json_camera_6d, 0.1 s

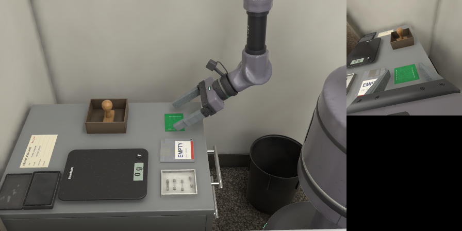R 13 -3 1111, -81 46 36, -4 -65 76, 92. Camera 757, 0 -76 -66
{"arm": {"position": [0.013, -0.003, 1.111], "rotation": [-0.588, -0.599, -0.544, -0.036, -0.652, 0.757], "gripper": 0.092}}

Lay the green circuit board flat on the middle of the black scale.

{"arm": {"position": [0.009, 0.008, 1.120], "rotation": [-0.590, -0.598, -0.543, -0.035, -0.652, 0.757], "gripper": 0.092}}
